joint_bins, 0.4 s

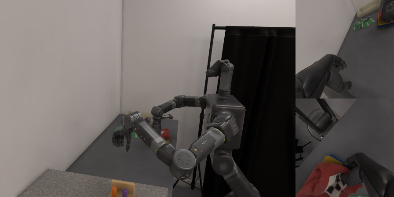R joints 71 47 -84 110 72 -91 -28, 385 -247 73, 0 -67 -74, 0 74 -67, 10, tips 15 36 123, 23 60 126, 4 62 125, -13 61 122, -29 62 110. L joints 62 50 -45 96 79 -76 -9, 524 234 213, 0 0 -100, -71 71 0, 47, tips 15 -16 125, 21 -78 126, 4 -77 125, -12 -78 121, -28 -81 109. Torso joints 314. Base. Camera 258 1221 760, 15 -96 -26, -98 -17 6

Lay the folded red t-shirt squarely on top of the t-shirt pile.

128 127 128 128 128 128 129 76 128 125 128 127 129 128 128 130 128 128 130 127 129 130 127 128 128 128 128 128 128 128 124 128 128 128 128 128 128 128 128 128 128 128 128 128 128 128 128 128 128 128
